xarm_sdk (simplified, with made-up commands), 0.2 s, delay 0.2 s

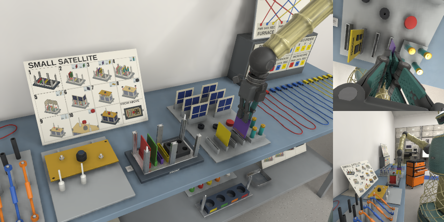R 522 -315 927, 1 0 -100, -46 -89 -1, 2. Camera 333 580 1518, 42 -70 -57, -82 -56 9
arm.set_servo_cartesian([521.5, -314.6, 927.3, -179.7, -0.2, -27.1])
arm.set_gripper_position(15)

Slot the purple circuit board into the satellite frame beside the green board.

arm.set_servo_cartesian([530.6, -300.8, 1006.1, -179.7, -0.2, -27.1])
arm.set_gripper_position(0)
